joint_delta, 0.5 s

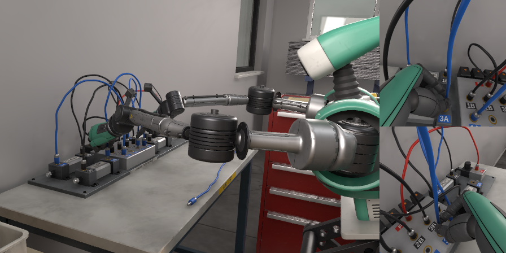R joints 110 10 -95 61 43 -82 139, 774 -55 110, 60 22 -77, 35 -94 1, 0, tips 16 39 125, 16 54 126, 6 45 63, -10 43 56, -22 41 51. L joints 110 33 -97 65 79 -34 76, 795 112 106, 25 -63 -73, -94 -35 -2, 0, tips 15 -38 124, 16 -56 126, 7 -44 69, -10 -41 61, -22 -40 55. Torso joints 133. Base. Camera 132 986 413, 38 -90 -21, -92 -40 5

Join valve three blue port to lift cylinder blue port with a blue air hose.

R494499499497497503502500t504532484i507465481m500500500r500500500l500500500 L494497500494500503497500t500493498i502510497m500500500r500500500l500500500 B500500500
